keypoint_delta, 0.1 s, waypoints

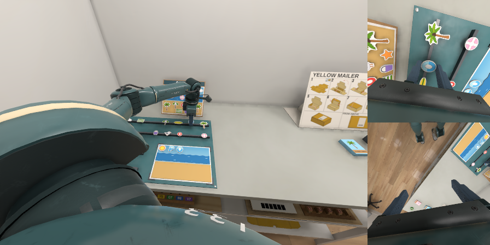R 328 43 124, 0 100 0, -71 0 71, 110. L 41 507 577, 1 100 0, -9 0 -100, 37. Base. Head 45 42. Camera 548, 0 67 74, 100 0 0

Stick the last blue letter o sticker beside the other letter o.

R500500500 L497494482502500502500501493 B501500500 E498499
